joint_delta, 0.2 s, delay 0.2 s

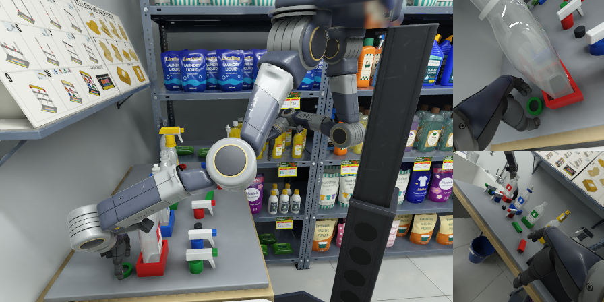R joints 26 -11 0 98 57 -90 -94, 339 -136 145, 14 32 -94, 38 86 35, 96, tips 14 -9 124, 24 102 126, 6 102 125, -10 40 66, -21 39 60. L joints 78 45 -60 33 82 -69 -102, 388 530 53, 0 0 -100, -78 63 0, 60, tips 15 -9 125, 24 -84 125, 6 -83 126, -10 -40 66, -22 -39 60. Torso joints 826. Base. Camera -134 768 563, 55 -75 -36, -81 -59 -1

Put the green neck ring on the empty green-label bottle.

Rt500500500i500501500m500500500r500500500l500500500 L469503516444514515463484t500492500i500509500m500510500r500500499l500500500 B500500500
